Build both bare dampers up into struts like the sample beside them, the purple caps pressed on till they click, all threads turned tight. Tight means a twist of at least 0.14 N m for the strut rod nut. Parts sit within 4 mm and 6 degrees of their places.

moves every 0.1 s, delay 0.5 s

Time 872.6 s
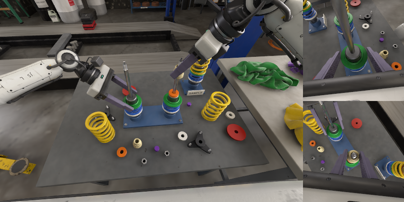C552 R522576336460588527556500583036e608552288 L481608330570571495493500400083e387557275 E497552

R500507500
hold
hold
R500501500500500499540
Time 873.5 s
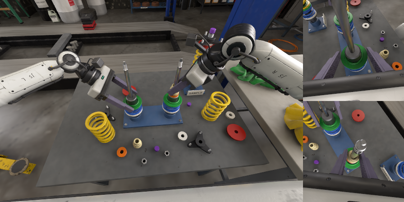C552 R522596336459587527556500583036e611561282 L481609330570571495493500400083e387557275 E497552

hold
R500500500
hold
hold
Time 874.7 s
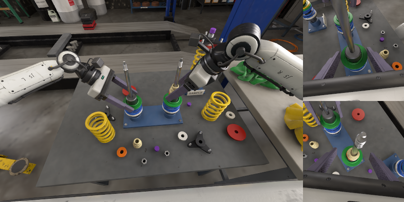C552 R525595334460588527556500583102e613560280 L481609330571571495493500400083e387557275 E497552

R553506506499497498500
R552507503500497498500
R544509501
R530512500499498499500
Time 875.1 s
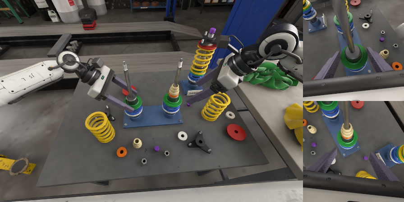C552 R546596332461589524551500586102e625555267 L481609330571571495493500400083e387557275 E497552

R517511500
hold
R501502500
hold
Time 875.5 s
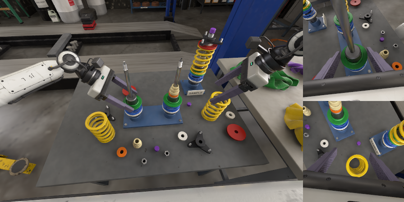C552 R569599334462590520546500589102e631550256 L481609330571571495493500400083e387557275 E497552

hold
hold
R498507501
R496514502
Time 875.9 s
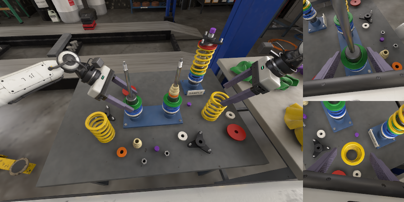C552 R578603334462590519545501589102e633549253 L481609330570571495493500400083e387557275 E497552

R496519502
R497519502
R497517501
R497513501
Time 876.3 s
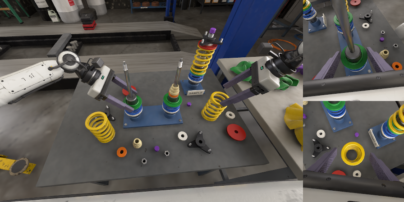C552 R578603335462591519545500589102e633549253 L481609330570571495493500400083e387557275 E497552

R499507501
hold
R500500500
hold
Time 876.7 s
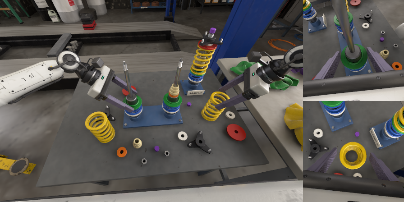C552 R576611335462591519545501589102e632552254 L481609330570571495493500400083e387557275 E497552

R500500500500500499469
hold
hold
hold
hold
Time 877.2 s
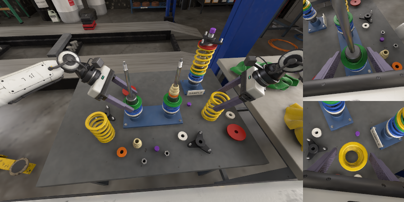C552 R575614336462591519545500589102e632553254 L481609330570571495493500400083e387557275 E497552

hold
R500497500
R499487501
R498472501
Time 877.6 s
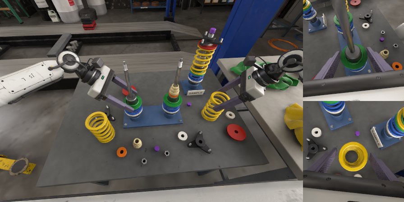C552 R575614336463591519545500589094e632553255 L481609330570571495493500400083e387557275 E497552

R493455502501500501500
R490445501
R486443501e496490514
R482445501e494492517
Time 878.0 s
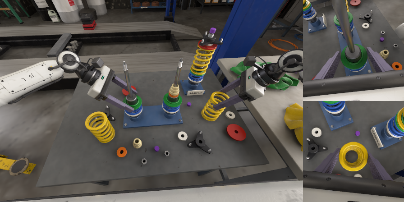C552 R575614335463591518545500589082e632553254 L481609330570571495493500400083e387557275 E497552

R480447502501501500500e490493523
R479447503e487491527
R479448502
R479448502
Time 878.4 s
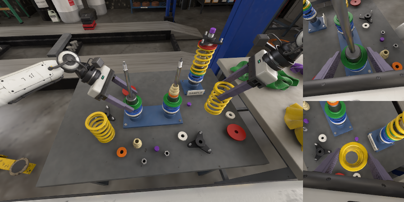C552 R572595336463591518545500589082e631550257 L481609330570571495493500400083e387557275 E497552

R480447502
R480447502e484472522 Le500500500
R480447501501499500500e487461515 Le500500500
R479447500e486455511
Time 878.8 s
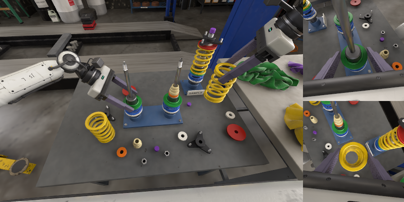C552 R564573337463591519546500589082e627547267 L481609330570571495493500400083e387557274 E497552

R477447500e484456509
R474449500e481459508
R468454499e477462508
R462462497501500501500e475466507
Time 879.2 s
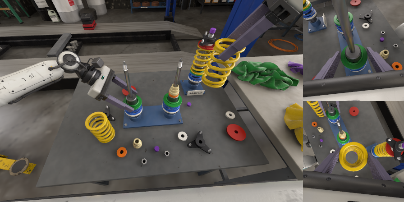C552 R555551337463591518545500589082e619538279 L481609330570571495493500400083e387557274 E497552

R456476495e476473507
R455490494e478484508
R465503495e486495507
R477509496e494501504
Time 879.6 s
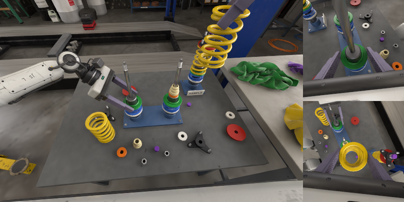C552 R544530338463591518545500589082e611520284 L481609330570571495493500400083e387557275 E497552

R490506498
hold
hold
hold
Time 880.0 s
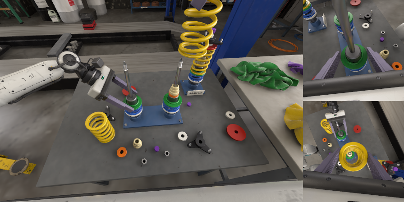C552 R525523336463591519545500590082e600508288 L481609330571571495493500400083e387557275 E497552

R502508499
R503520499
R504532500
R502539500
R500543499
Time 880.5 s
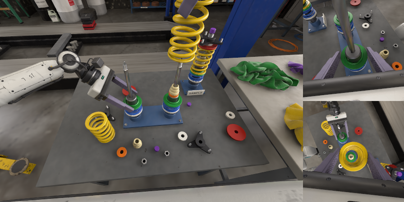C552 R521526335462591519545500590082e598508290 L481609330570571495493500400083e387557275 E497552

R500543499
R501543499
R501543499
R500543499
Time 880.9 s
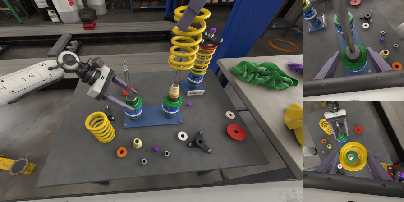C552 R522534335462591519545499590082e602513289 L481609330570571495493500400083e387557275 E497552

R500541499e508516496
R501533499e505512497
R501524499e503510498
R500516499e503507498
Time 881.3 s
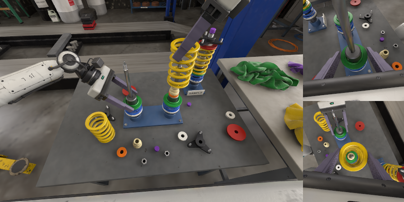C552 R522555335462591519545500589082e608524288 L481609330570571495493500400083e387557275 E497552

R500511499e503504498
R500505499
hold
R500499500
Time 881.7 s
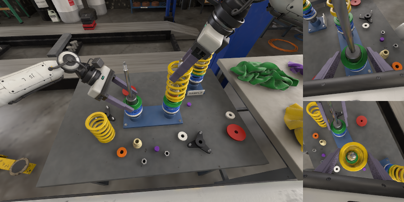C552 R522574335462591519545500590082e611532287 L481609330570571495493500400083e387557274 E497552

R501498499
R500497499
R500497500
hold
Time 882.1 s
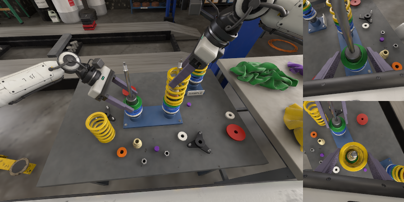C552 R522580335462591519545500590082e612534286 L481609330570571495493500400083e387558275 E497552

hold
R500500500500500500520
hold
hold
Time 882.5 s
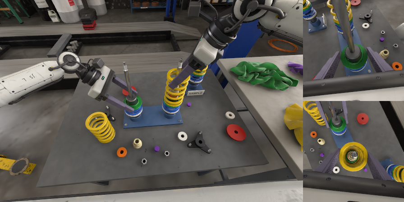C552 R522580335462591519545500590082e612534286 L481609330570571495493500400083e387558275 E497552

hold
R500500499
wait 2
R508502497500497500500
R518505492500494499500
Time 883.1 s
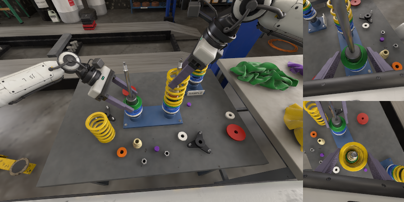C552 R522580335462591519545500590085e612534286 L481609330570571495493500400083e387558275 E497552

R529513489500491498500
R536521488499489498500
R540527488499488498500
R541529489499488497500
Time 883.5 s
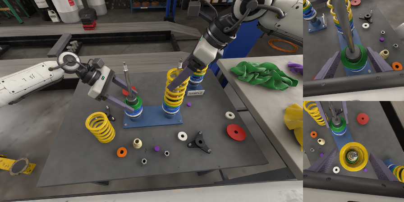C552 R522580335462591519545500590102e612534286 L481609330571571495493500400083e387558275 E497552

R541529491499488496500
R541529494499488496500
R543529495499489495500
R544529495499489495500
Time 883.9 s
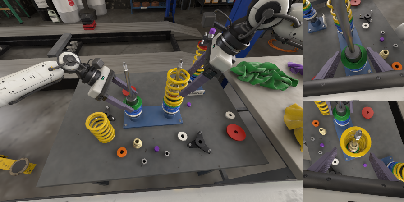C552 R534585331462591514533500594102e619537279 L481609330571571495493500400083e387558275 E497552

R543528494500490495500
R543528491500491496500
R543526488500492497500
R542525485500492497500
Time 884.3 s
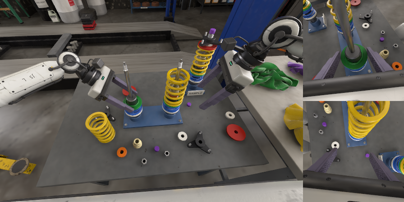C552 R551598327464593506515499599102e627541268 L481609330571571495493500400083e387558275 E497552

R540524482500493497500
R540524480500494498500
R538525478500494499500
R534525478500495499500
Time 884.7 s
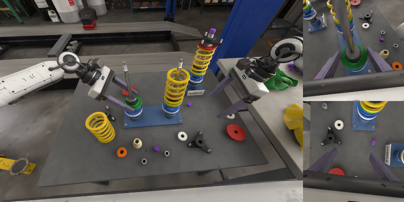C552 R570611324470595500500500600102e631543260 L481609330571571495493500400083e387558275 E497552

R525522483500496499500
R516518489500496499500
R507511494
hold
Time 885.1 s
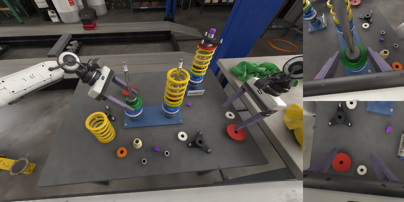C552 R589621316473596497489500599102e635542250 L481609330571571495493500400083e387558275 E497552

hold
hold
hold
R498509500
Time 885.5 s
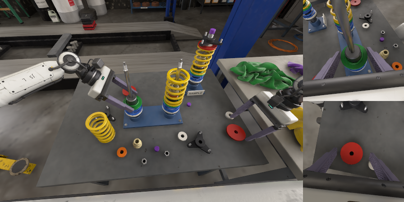C552 R600631309474596496482500598102e636541243 L481609330570571495493500400083e387558275 E497552

R497519500
R498521500
R498517500
R498510500
hold
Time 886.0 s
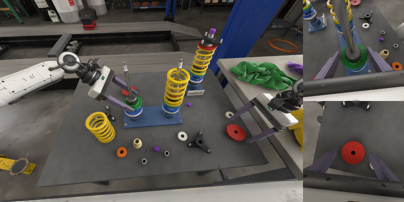C552 R600632308475597495481500598102e636541243 L481609330570571495493500400083e387558275 E497552

hold
hold
R500499500500500500471
hold
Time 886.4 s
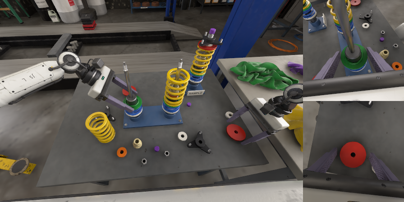C552 R599640308475597495481500598102e636544246 L481609330570571495493500400083e387558275 E497552

R500500500
hold
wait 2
R499493500
R498481501
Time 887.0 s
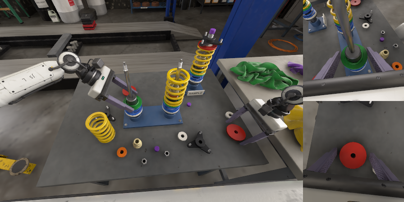C552 R599641308475597495481500598102e635544246 L481609330570571495493500400083e387558275 E497552

R493467505
R486456509
R481452511
R477452513e498495512
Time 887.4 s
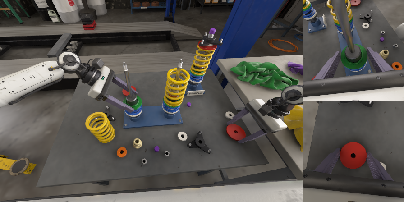C552 R599641308475597495481500598083e635544246 L481609330570571495493500400083e387558275 E497552

R473454515e496495519
R471455516
R471456516
R470457516
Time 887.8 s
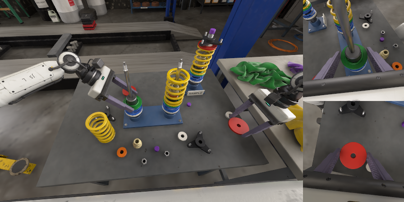C552 R595625311475597495482500598083e636542245 L481609330570571495493500400083e387558275 E497552

R470457514
R469456513
R470455512
R470455511
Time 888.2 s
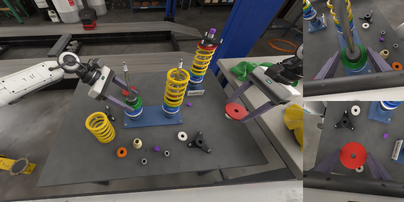C552 R583605317475597495481500598083e634540252 L481609330570571495493500400083e387558275 E497552

R470456510e482482526
R469456508
R467456507
R464458507
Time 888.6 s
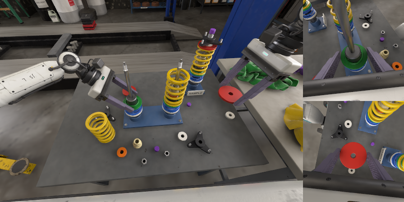C552 R570586323475597495482500598083e629538264 L481609330570571495493500400083e387558275 E497552

R461463507
R456469507e469477522
R453478508e467474519
R451488510e466481518
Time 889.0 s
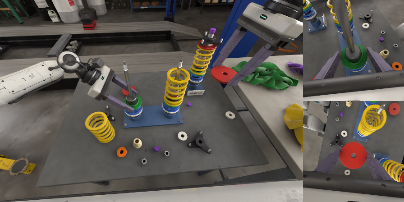C552 R557566327475597495482500598083e621530277 L481609330570571495493500400083e387557275 E497552

R458498508e470491516
R471508506e481499511
R484510504
R494506501
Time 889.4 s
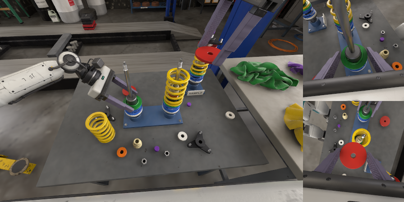C552 R538551330475597495481500598083e607521288 L481609330570571495493500400083e387558275 E497552

R499501500
hold
hold
R501507501500499500500
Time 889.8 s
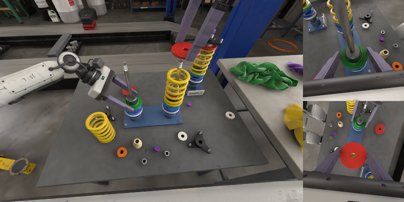C552 R523552334475597495481500598083e595516295 L481609330570571495493500400083e387558275 E497552

R501515501
R501518501
R500517500
R500518500
R500519500
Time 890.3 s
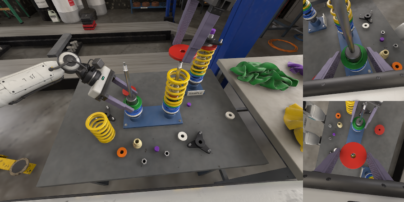C552 R522553334475597495481500598083e594517295 L481609330570571495493500400083e387558275 E497552

R500522500
R501525500
R500522500
R500515500
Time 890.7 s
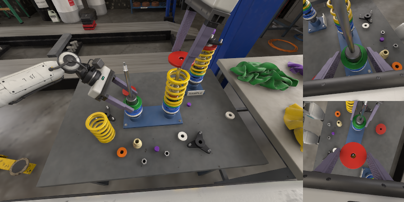C552 R522560334475597495481500598083e596521295 L481609330570571495493500400083e387558275 E497552

R500507500
hold
hold
R500500501500500500500
